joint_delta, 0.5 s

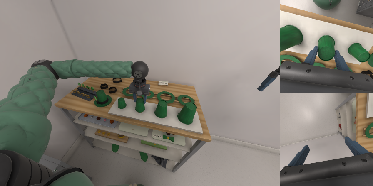R joints 96 78 -79 112 -83 105 -145, 639 -522 242, 0 0 -100, 0 100 0, 110. L joints 89 48 -86 133 91 -92 84, 552 123 101, 0 -1 -100, 1 100 -1, 50. Torso joints 587. Base. Head 14 39. Camera 144 18 516, 74 19 -64, 25 -97 0

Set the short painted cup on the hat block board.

R497501498501498496500500 L492500489500484508500514 T505 B500500500 E501500
